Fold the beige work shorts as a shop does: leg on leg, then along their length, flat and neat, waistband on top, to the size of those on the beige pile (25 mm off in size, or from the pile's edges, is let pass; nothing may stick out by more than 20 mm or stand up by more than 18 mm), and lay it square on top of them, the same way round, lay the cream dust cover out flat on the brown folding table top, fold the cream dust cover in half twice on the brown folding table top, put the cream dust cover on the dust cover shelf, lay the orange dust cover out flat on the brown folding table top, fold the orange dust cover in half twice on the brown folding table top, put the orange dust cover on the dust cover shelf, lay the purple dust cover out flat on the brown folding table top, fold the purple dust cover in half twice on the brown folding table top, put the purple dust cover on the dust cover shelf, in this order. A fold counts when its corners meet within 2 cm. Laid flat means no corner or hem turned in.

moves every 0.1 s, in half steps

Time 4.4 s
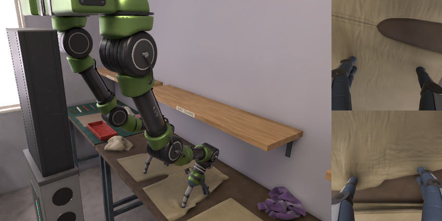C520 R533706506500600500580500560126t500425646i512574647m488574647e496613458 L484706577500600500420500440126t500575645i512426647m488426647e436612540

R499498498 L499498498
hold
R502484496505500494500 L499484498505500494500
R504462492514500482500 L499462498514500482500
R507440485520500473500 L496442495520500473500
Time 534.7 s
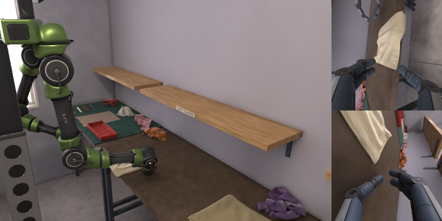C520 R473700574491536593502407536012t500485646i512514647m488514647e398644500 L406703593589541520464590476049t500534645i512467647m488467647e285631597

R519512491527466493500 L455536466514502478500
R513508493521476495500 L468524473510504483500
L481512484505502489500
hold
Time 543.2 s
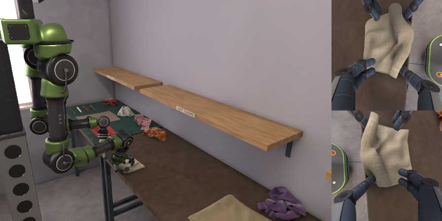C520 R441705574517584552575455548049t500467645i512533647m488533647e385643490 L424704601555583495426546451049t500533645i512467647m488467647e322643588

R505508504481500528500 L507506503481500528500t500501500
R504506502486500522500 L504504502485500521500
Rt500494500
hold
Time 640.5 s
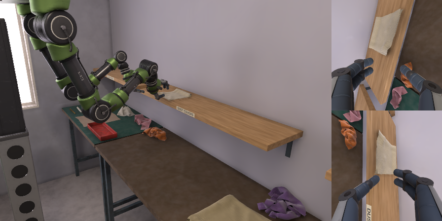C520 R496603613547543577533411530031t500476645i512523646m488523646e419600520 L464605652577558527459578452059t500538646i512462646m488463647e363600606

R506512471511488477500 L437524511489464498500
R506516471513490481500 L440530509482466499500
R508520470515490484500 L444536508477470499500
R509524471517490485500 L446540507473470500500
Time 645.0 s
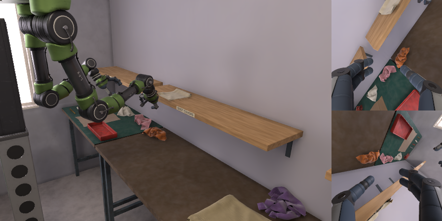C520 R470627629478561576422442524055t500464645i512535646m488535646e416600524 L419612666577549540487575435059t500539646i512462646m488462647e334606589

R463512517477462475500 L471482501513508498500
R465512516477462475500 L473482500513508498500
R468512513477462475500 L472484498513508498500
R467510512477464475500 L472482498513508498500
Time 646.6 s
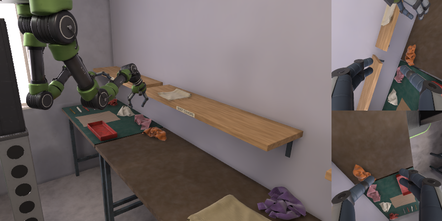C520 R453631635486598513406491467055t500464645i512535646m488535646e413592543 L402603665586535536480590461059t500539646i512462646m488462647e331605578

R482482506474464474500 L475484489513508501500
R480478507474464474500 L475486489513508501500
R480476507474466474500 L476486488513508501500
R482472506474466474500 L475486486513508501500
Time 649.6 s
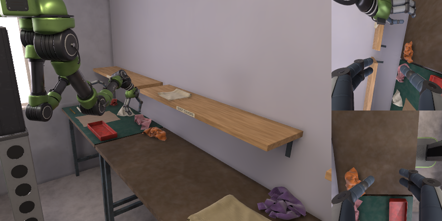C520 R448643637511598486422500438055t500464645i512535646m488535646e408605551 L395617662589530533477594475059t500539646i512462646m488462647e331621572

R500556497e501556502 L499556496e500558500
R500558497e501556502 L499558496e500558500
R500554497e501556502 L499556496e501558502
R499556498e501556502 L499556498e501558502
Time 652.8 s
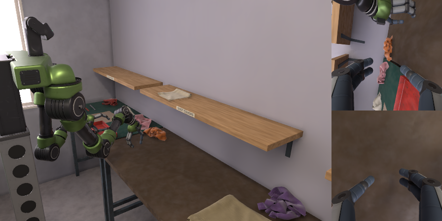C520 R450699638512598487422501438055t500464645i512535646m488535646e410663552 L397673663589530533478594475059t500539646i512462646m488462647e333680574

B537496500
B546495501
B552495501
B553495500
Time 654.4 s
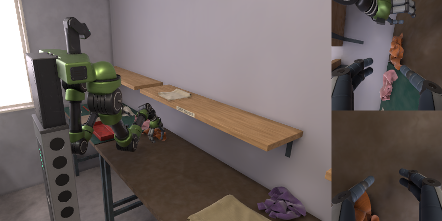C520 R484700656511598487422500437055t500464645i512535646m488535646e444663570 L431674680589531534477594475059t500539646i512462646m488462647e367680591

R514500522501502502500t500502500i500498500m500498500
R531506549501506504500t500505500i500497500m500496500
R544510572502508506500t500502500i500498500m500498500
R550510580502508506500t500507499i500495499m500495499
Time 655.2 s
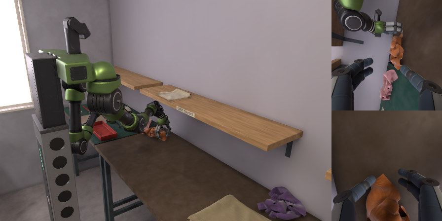C520 R495703675505599486418496443050t500466645i512533646m488533646e453643589 L431674680589531534477594475059t500539646i512462646m488462647e367680591

hold
hold
hold
hold
R492508513500504500500
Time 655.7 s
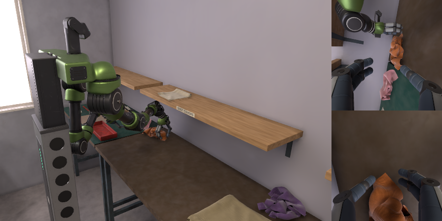C520 R496703676505599487418496443050t500466645i512533646m488533646e454641590 L431674680589531534477594475059t500539646i512462646m488462647e367680591

R484516526500508500500
R484518526
R489518515
R495518506
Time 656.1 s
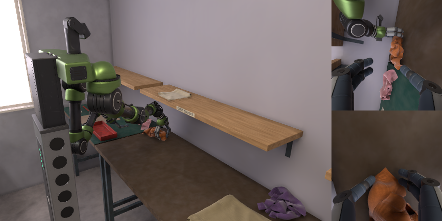C520 R494706679504599486416496446050t500466645i512533646m488533646e454633595 L431674681589531534477594475059t500539646i512462646m488462647e367680591

R496516501
hold
hold
hold
hold
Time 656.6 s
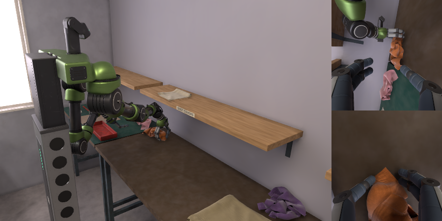C520 R493708680505599486416496446050t500466645i512533646m488533646e454630597 L431674680589531534477594475059t500539646i512462646m488462647e367680591

Rt500504500i500496500m500496500
Rt500511500i500489500m500489500
Rt500511500i500489500m500489500
Rt500511500i500489500m500489500
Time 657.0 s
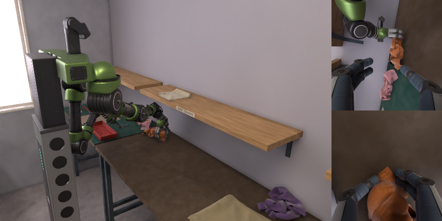C520 R493708680505599487416497446032t500475645i512524646m488523646e454630597 L431674680589531534477594475059t500539646i512462646m488462647e367680591

Rt500511500i500489500m500489500
Rt500506500i500495500m500496500
Rt500504499m500497499
R499500496t500507498i500495499m500495499
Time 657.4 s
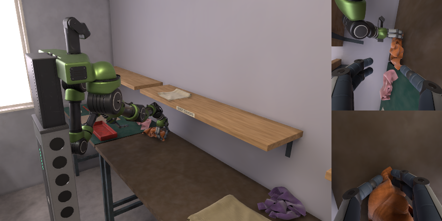C520 R493708680504599486416496446017t500483645i512517646m488517646e454630597 L431674680589531534477594475059t500539646i512462646m488462647e367680591

Rt500508497i500494498m500494498
Rt500506498
Rt500504499i500496499m500495499
hold
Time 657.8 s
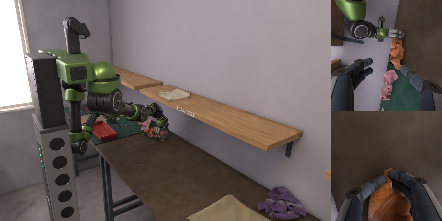C520 R493708680504599486416496446004t500490643i512511645m488511645e454630597 L431674680589531534477594475059t500539646i512462646m488462647e367680591

Rt500499501i500500501m500499501
Rt500497502i500502501m500501501
R499494496i500501501m500500501
Rt500499500
Rt500501500
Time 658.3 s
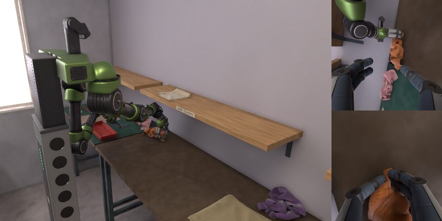C520 R493708680504599486416496446007t500488644i512512646m488511646e454630597 L431674680589531534477594475059t500539646i512462646m488462647e367680591

Ri500499500
R499496498
Rm500499500
Rt500501500i500499500
hold
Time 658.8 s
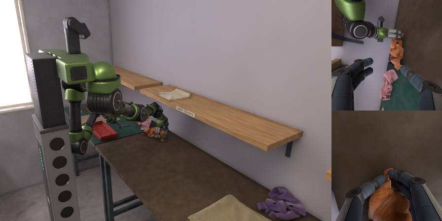C520 R493708680504599486416496446005t500489644i512511646m488511646e454630597 L431674680589531534477594475059t500539646i512462646m488462647e367680591

Rt500501500i500499500m500498500
R499498496t500505498i500496499m500496498
Rt500508496i500494497m500493497
Rt500508497i500494498
hold
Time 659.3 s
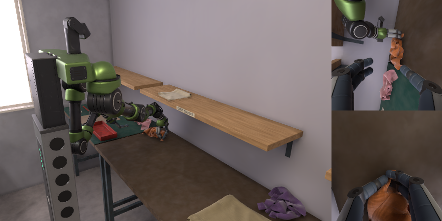C520 R493708680504599486416496446000t500494642i512506644m488508645e454630597 L431674680589531534477594475059t500539646i512462646m488462647e367680591

R500494493
R498488487m500494498
R497482482t500504498i500498499
R498478480 L500498497
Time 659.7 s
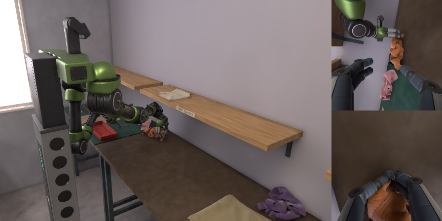C520 R493707679504599486416496446000t500495642i512505644m488508645e453634595 L431674680589531534477594475059t500539646i512462646m488462647e367680591

R496476478
R496476478
R497482482
hold
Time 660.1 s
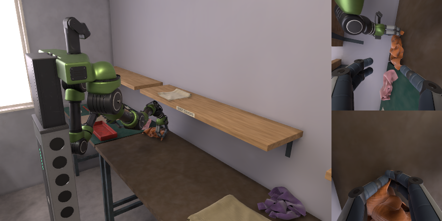C520 R493703676504599487416496446000t500495642i512505644m488508645e452641591 L431674680589531534477594475059t500539646i512462646m488462647e366680591

hold
R499496496
hold
hold
hold
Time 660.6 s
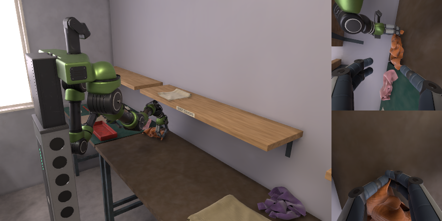C520 R493703676504599486416496446000t500495642i512505644m488508645e452641590 L431674680589531534477594475059t500539646i512462646m488462647e366680591

B495498500
B485495500
B472490500
B461486500
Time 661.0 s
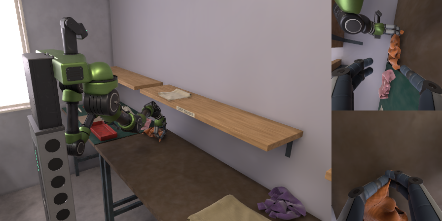C520 R488703670504599486416496446000t500495642i512505644m488507645e448642585 L426675674589531533477594475059t500539646i512462646m488462647e363680586

B452483500
B445481500
B440479500
B439479499
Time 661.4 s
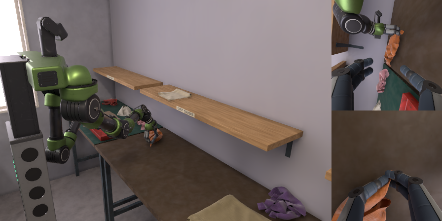C520 R472703649504599486416496446000t500495642i512505644m488507645e434642566 L410674653589530534477594475059t500539646i512462646m488462647e348680567

B442479499
B447481500
B453483500
B462487500
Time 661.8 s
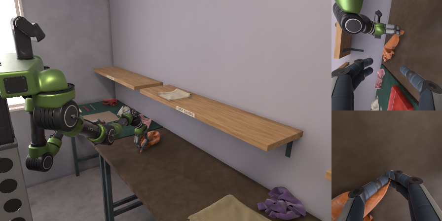C520 R458702629504599486416496446000t500495642i512505644m488508645e419641547 L396674634589530533477594475059t500539646i512462646m488462647e333680548

B474491500
B487495500
hold
hold
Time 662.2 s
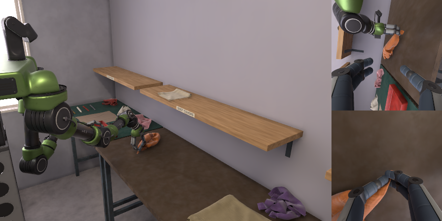C520 R455703625504599486416496446000t500495642i512505644m488508645e415641540 L393674630589530533477594475059t500539646i512462646m488462647e329680541

hold
hold
hold
hold
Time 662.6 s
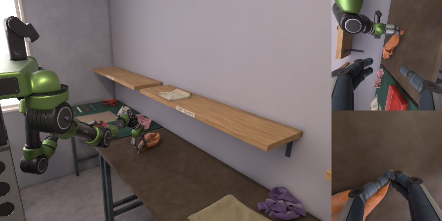C520 R455702626504599486416496446000t500495642i512505644m488508645e415642540 L393674630589530533477594475059t500539646i512462646m488462647e329680541

hold
hold
hold
hold
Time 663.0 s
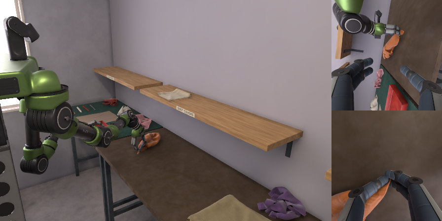C520 R455703626504599486416496446000t500495642i512505644m488508645e415641540 L393674630589531533477594475059t500539646i512462646m488462647e329680541

hold
hold
hold
hold
R500492497e501492502 L500492497e500494503
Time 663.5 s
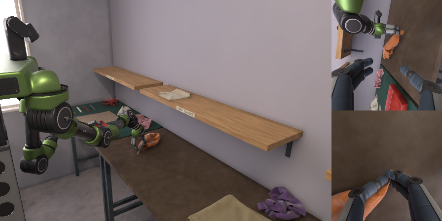C520 R455703626504599486416496446000t500495642i512505644m488508645e415641540 L393674630589531533477594475059t500539646i512462646m488462647e329680541

R500482497e501482502 L500482497e501484502
R500468497e501468502 L499468498e501470502
R498456497e501454502 L498456497e501458502
R498442497e501446502 L498444497e501450504
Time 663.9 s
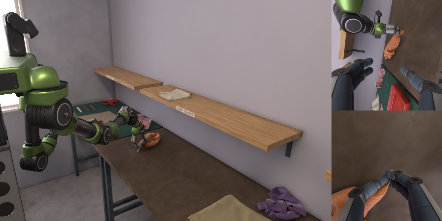C520 R455698626504599486416496446000t500495642i512505644m488508645e415638540 L393669630589531533477594475059t500539646i512462646m488462647e329676542

R498432497e501444502 L500432497e501446509
R500430497e501442502 L500430497e501444509
R500434497e501440502 L500434497e502444506
R500438497e501440502 L500438497e500444503
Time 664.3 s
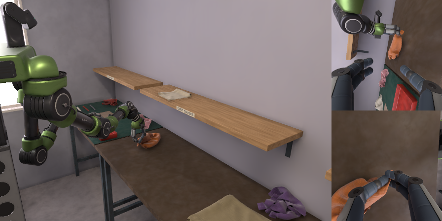C520 R455688626504599486416496446000t500495642i512505644m488508645e415629540 L393659630589531533477594475059t500539646i512462646m488462647e329668542

R499440498e501440502 L499440498e501444502
R499442498e501440502 L498442497e500444500
R498440497e501440502 L498442497e501444502
R499442496e501440502 L499444496e500442500
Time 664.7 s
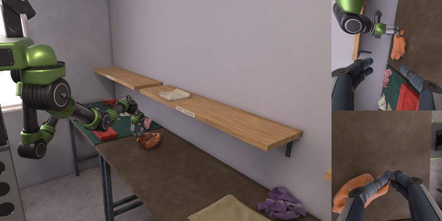C520 R455678626504599486416496446000t500495642i512505644m488508645e415620540 L393650630589531533477594475059t500539646i512462646m488462647e329659543

R499440496e501440502 L500442497e501442502
R499440496e501440502 L500440497e500442503
R500442497e501438502 L499442498e501442502
R499442498e501438502 L499442498e501442502
